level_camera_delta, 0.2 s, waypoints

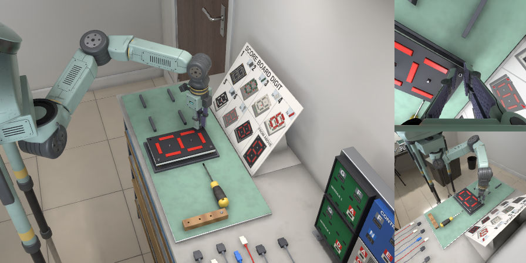R 9 1045 1199, 0 100 0, 64 0 77, 15. Base. Camera 1115, 0 67 74, 100 0 0

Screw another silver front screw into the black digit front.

R501504499500500500499
